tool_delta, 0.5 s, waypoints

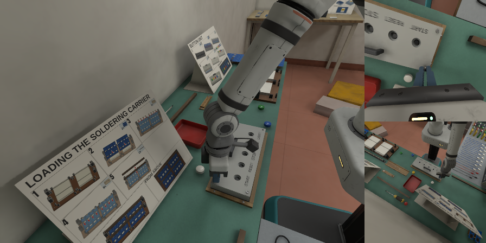R 71 510 375, -1 100 0, -8 0 -100, 7. Base. Camera 1370, -4 61 79, 100 6 0

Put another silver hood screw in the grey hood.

R500501508500500500493
